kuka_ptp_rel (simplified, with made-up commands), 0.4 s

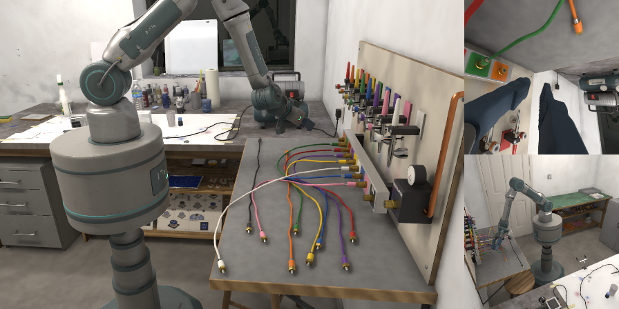R joints -9 44 115 -55 -44 33, 635 243 986, 52 66 -54, -69 70 19, 22. Torso joints 266. Base. Camera 545 -967 1363, -14 91 -38, 99 13 -4

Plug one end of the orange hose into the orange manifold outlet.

PTP_REL {A1 1.31, A2 4.57, A3 -7.86, A4 -29.51, A5 -5.76, A6 7.71}
